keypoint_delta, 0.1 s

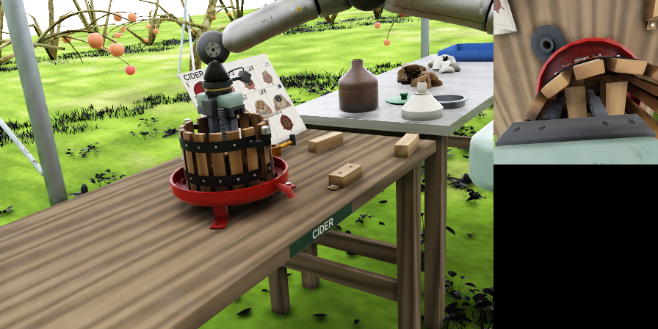R -85 316 1171, 0 100 1, 76 0 -65, 45. Base. Camera 445, -3 30 95, 99 10 0

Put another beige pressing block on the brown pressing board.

R500500500496500503504500496
